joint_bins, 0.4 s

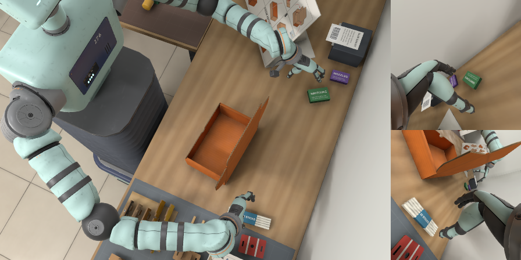R joints 61 41 -50 57 124 -68 -77, 619 -171 124, 37 9 -93, -15 99 4, 69, tips 13 -1 104, 18 80 105, 3 80 105. L joints 39 36 -19 81 42 -82 61, 621 317 121, 6 4 -100, -97 -25 -7, 81, tips 12 10 103, 18 -89 104, 4 -90 105. Torso joints 265. Base. Camera 632 -309 1212, -23 27 -94, 90 43 -9

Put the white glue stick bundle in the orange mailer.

128 128 128 129 128 128 128 217 128 128 128 128 128 128 128 128 128 166 108 131 61 105 126 160 254 128 128 128 128 128 128 128 128 128 128 128 128 128
